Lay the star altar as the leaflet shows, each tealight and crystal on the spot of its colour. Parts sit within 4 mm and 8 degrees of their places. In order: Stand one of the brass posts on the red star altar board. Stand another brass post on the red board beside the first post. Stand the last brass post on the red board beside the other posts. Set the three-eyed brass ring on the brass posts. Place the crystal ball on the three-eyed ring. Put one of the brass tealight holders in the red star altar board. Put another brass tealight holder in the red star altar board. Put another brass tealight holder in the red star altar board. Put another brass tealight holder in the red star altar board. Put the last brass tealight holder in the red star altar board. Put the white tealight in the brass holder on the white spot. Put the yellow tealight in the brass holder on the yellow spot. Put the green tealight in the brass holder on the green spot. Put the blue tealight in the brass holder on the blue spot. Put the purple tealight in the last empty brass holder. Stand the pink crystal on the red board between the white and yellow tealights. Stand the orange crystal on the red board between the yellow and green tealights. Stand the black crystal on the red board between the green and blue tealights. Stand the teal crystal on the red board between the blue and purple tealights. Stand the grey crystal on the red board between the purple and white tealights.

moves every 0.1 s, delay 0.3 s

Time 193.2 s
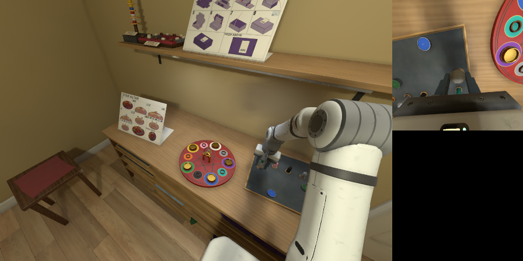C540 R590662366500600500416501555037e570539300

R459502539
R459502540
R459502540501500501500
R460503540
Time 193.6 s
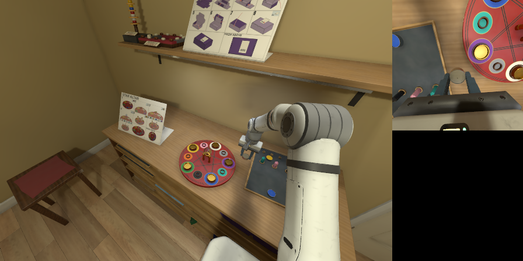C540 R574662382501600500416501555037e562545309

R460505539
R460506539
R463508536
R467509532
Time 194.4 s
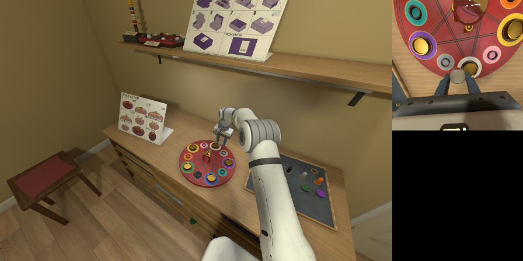C540 R542666412500600500416500555037e547570327

R499507501
R500504500
hold
hold
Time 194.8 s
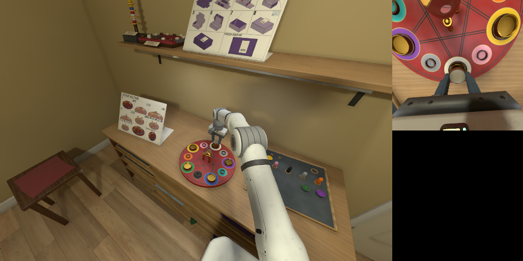C540 R537671418500600500416500555037e544579330

hold
hold
hold
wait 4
R500500500
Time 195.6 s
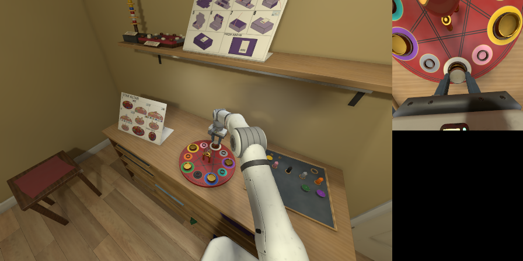C540 R537672418500600501416500555037e544579331

R500501500
R500503500
R501505500
R501506500
R500506500
R499506500
R499505500
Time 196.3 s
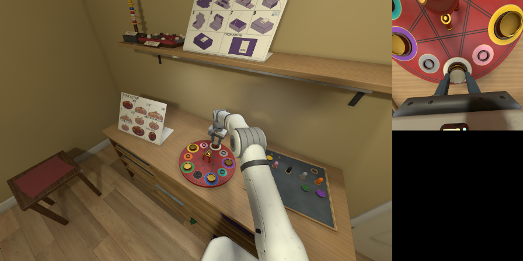C540 R537674418500600500416500555037e544580331

R500503500
hold
hold
R500500500500500500515
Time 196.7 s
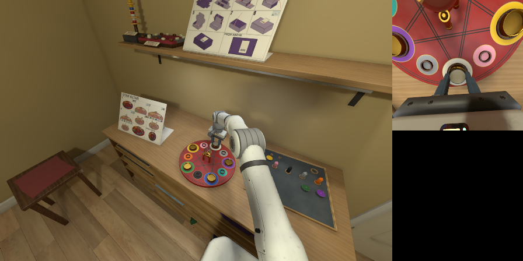C540 R537676418500600500416500555037e544581331

hold
hold
hold
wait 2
R500498500
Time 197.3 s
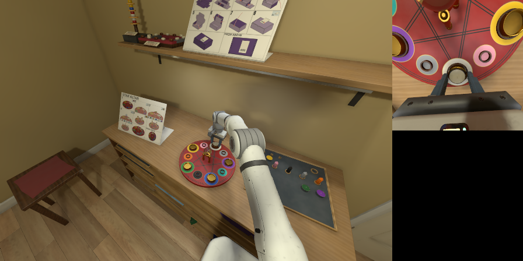C540 R537676418500600500416500555051e544582331

R500494500
R503488499
R506482497
R516479494
R528480491
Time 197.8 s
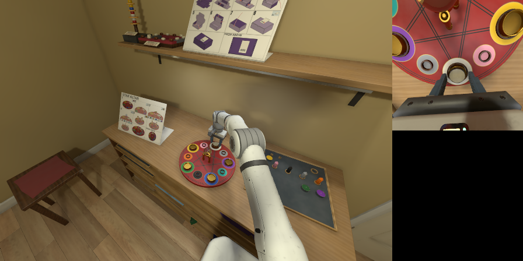C540 R537675418500600500416500555052e544581331

R540483488
R548486485
R552489483
R554492482
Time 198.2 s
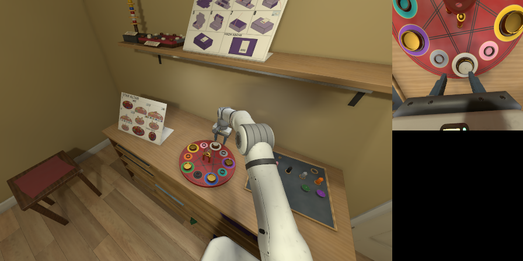C540 R545667415500600501416499555052e547574329

R554495483
R553497483
R554498483
R554500483
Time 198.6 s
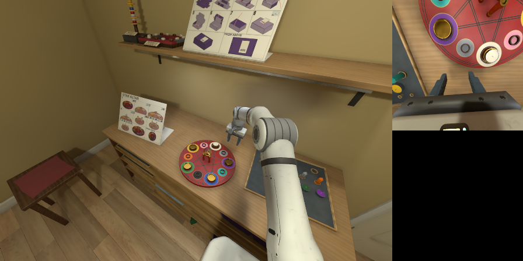C540 R566663409499600501416499555052e557565324

R554502483
R554503483
R553504483500500499500
R552507483
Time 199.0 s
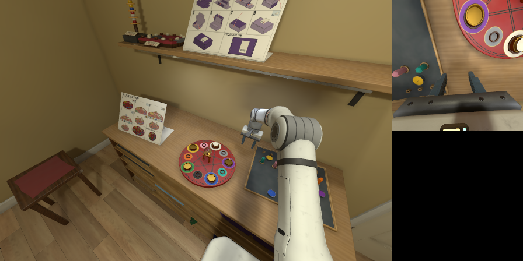C540 R587663402499600501416499555052e568561321

R548509484
R543511486
R533513490
R522516493
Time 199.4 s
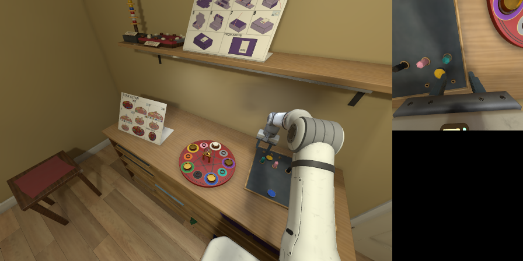C540 R608665395500600501416499555052e579561318

R512516496
R505512498
R501508500
hold
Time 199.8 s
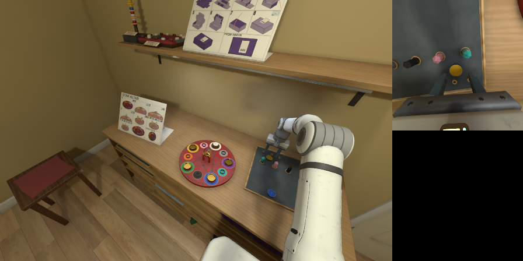C540 R620671391500600501416499555052e587564317

R500501500
hold
hold
hold
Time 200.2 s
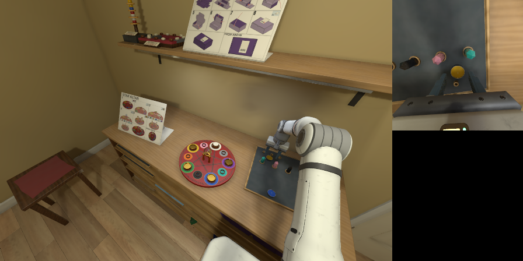C540 R621674391500600501416500555052e588567318

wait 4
R499503500
R499507500
R500512500
R500515500
R500513500
R500509500
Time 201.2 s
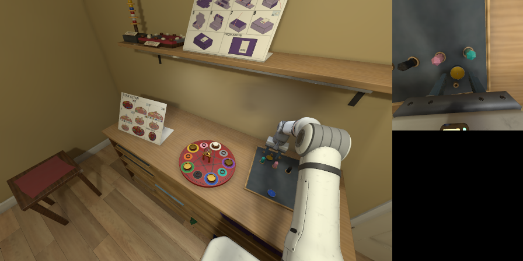C540 R621675391500600501416500555052e588567318

hold
hold
hold
R500500500499500500482
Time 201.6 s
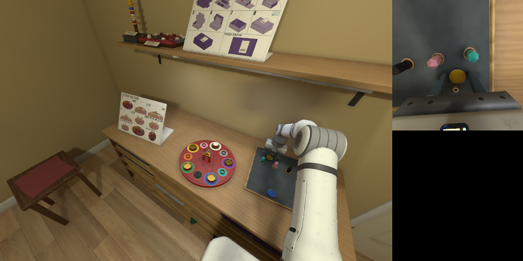C540 R621680391500600501416500555052e589570319

hold
hold
hold
hold
hold
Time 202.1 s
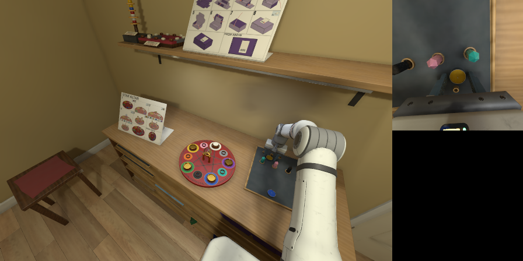C540 R621680391500600500416500555047e589571319

R499499500
R499495500500500500497
R499490500500500500497
R499481500501500500497
R496472500501500500497
R488463502
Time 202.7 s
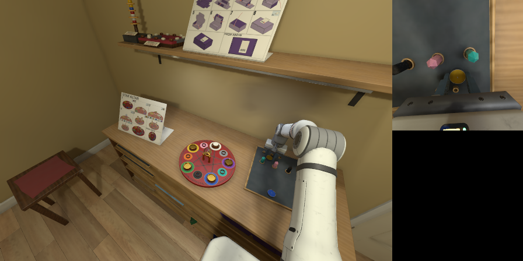C540 R621680391500600500416500555036e588570319

R477460503
R463466506
R452475508
R444488510
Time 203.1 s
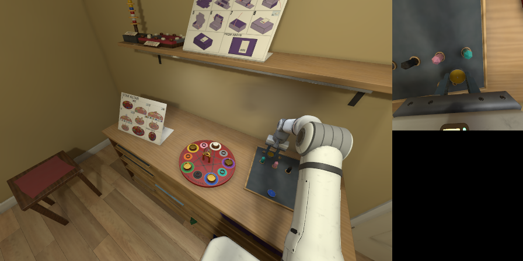C540 R619670392500600501416500555036e586564317

R441496510
R440500510
R440500510
R440499511
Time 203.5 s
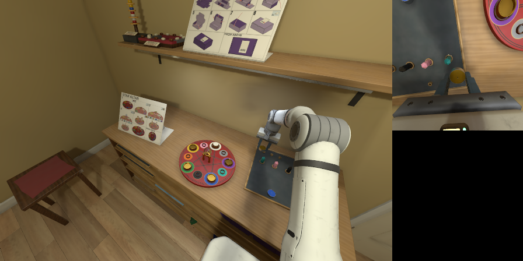C540 R602659395500600501416500555036e576557315

R441500511
R441500511
R441500510
R440499510
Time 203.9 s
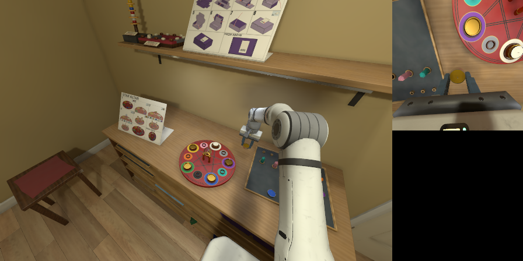C540 R578659399501600500416500555036e564556317

R440500510
R441501510
R441502511
R441503511
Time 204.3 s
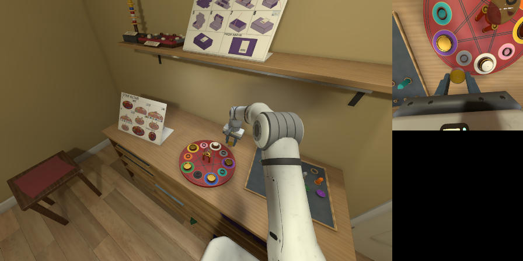C540 R554659403501600500416500555036e553558320

R441505510500500501500
R442507510
R443510510
R448512509
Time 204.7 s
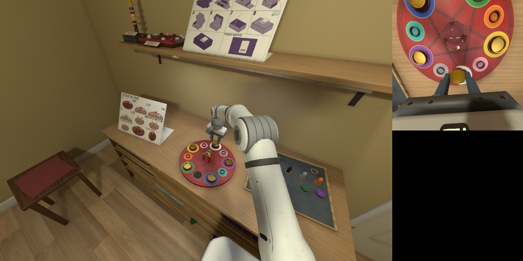C540 R530660407501600500416500555036e541563322

R455515508
R468516506
R478518504
R489515502
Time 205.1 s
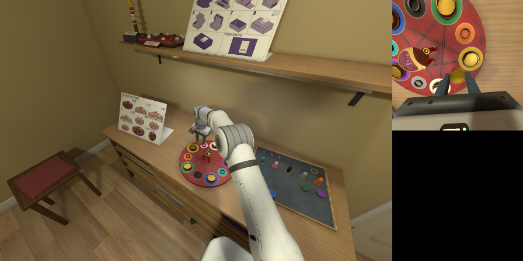C540 R508664411500600500416500555036e529574326

R496511501
R500506500
hold
hold
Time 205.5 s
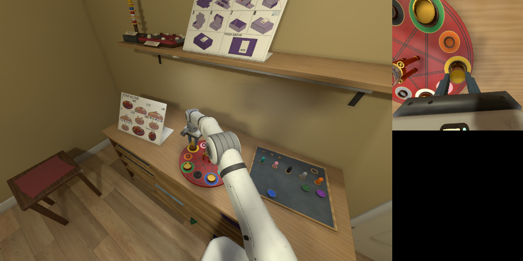C540 R497670413500600500416500555036e523583328

hold
hold
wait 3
R500500500
hold
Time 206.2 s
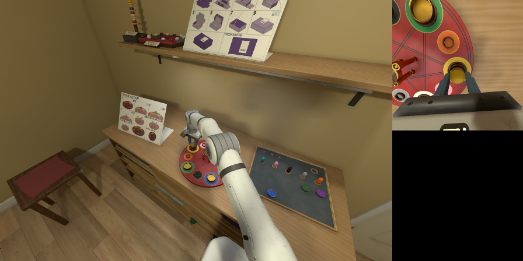C540 R497672413500600500416500555036e523584328

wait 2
R500500500
R500502500
R500504500
R501505500
R500505500
R500506500
R500506500
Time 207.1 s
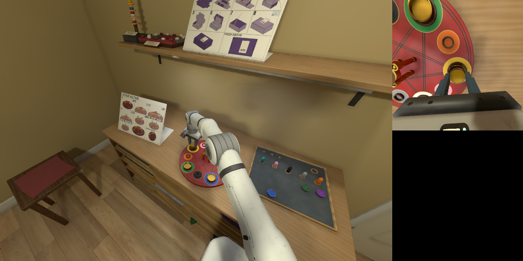C540 R497673413500600500416500555036e523585328

R500506500
hold
R500501500
R500501500
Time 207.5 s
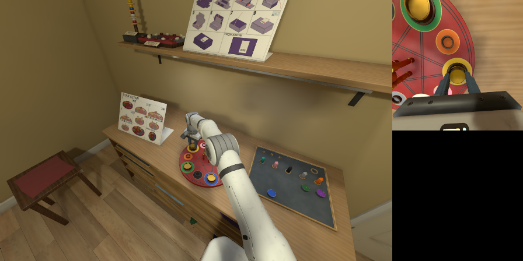C540 R498676413500600500416500555036e523586329

hold
hold
R500501500500500500515
hold
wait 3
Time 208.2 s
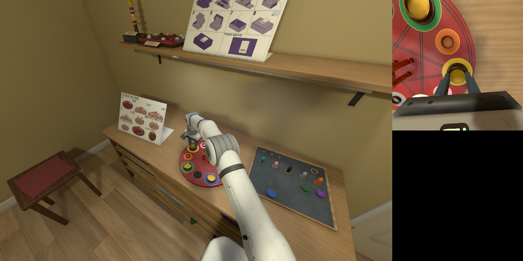C540 R498676413500600500416500555039e523586329

hold
R500498500
R500495500
R500487500
R500477500
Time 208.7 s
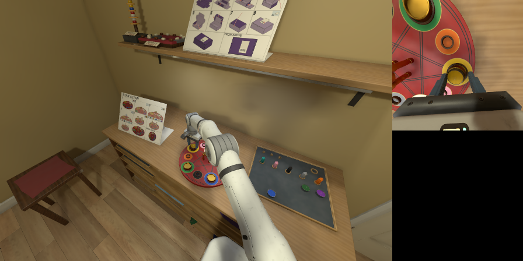C540 R498676413500600500416500555051e523586329

R504467498
R510460495
R519457490
R529458485
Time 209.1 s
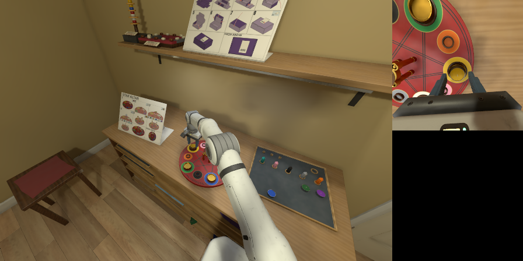C540 R498672413500600500416500555051e524584328

R539463481
R546469479
R549476477
R550481476
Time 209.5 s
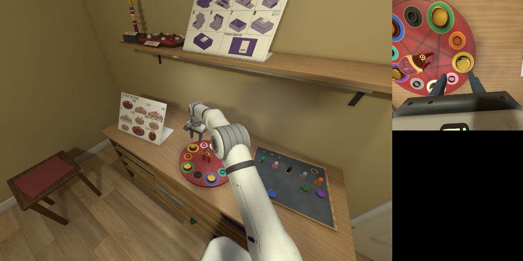C540 R504655410500600501416500555051e528569323

R552486475
R552490475
R553494475
R553497474
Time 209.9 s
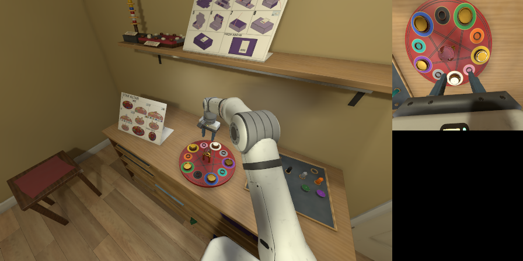C540 R523645401500600501416499555051e538553315

R554499474
R554500475
R553500475
R553500475
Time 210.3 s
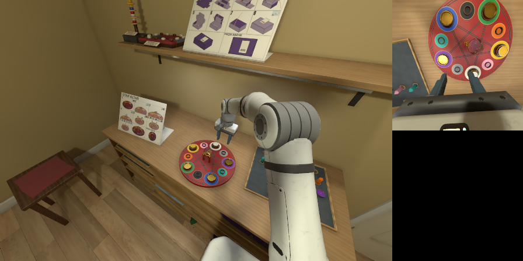C540 R544642391499600501416499555051e549542306

R553500474500500499500
R554500474
R554501474
R553503475
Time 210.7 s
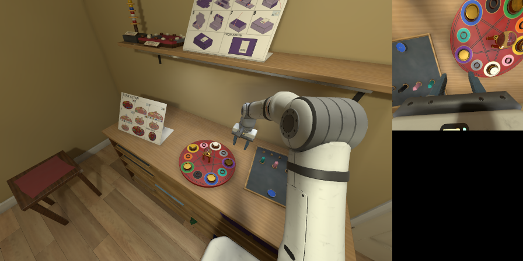C540 R566642381499600501416499555051e558536300

R553504475
R553505475
R553507475
R553509475
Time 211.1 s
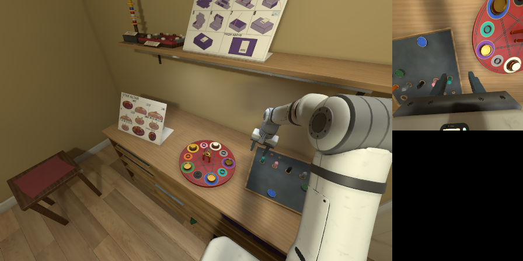C540 R587643370499600501416499555051e567533294

R552511475
R552513475
R551516476499500499500
R551518476
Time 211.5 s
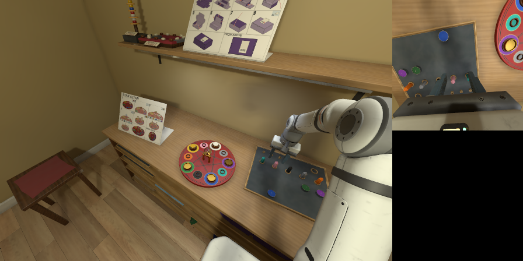C540 R608645360499600501416499555051e576533290

R550522477
R547525478
R541529480
R533532485
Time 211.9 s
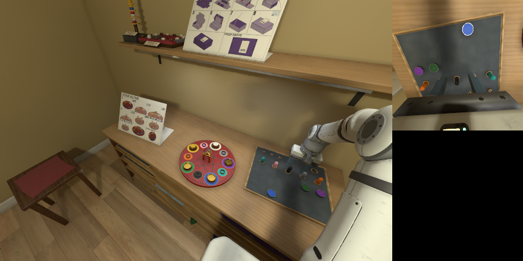C540 R629652350500600500416500555051e587536289

R523531489
R513529494
R506522497
R502515499
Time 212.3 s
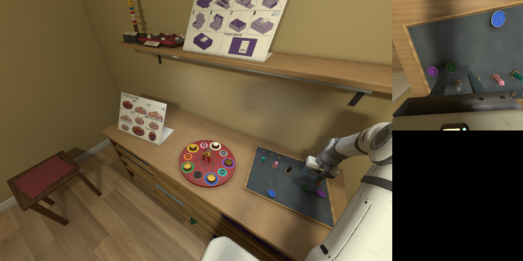C540 R646663342499600500416499555051e599543290

R501508500
R500504500
hold
hold
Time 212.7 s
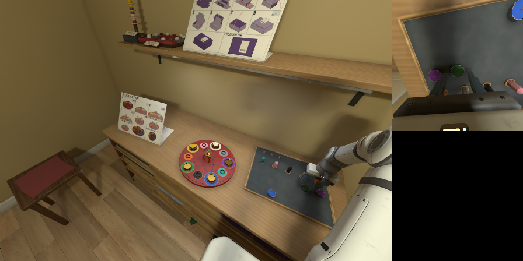C540 R649672341500600500416500555051e603548292

hold
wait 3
R500503500
R500507500
R499512500
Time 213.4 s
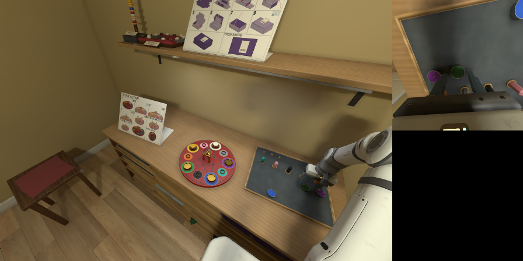C540 R649673341500600500416500555051e604549292

R500515500
R500513500
R500509500
hold
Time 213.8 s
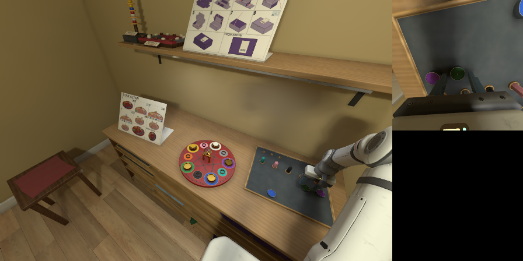C540 R649677341500600500416500555051e604550293

hold
hold
R500500500500500500482
hold
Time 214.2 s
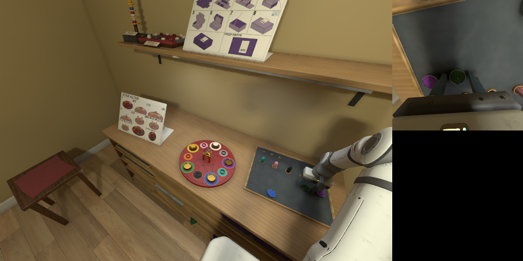C540 R649680341500600500416500555051e606552295

hold
hold
R500499500
R500495500
R499491500500500500496
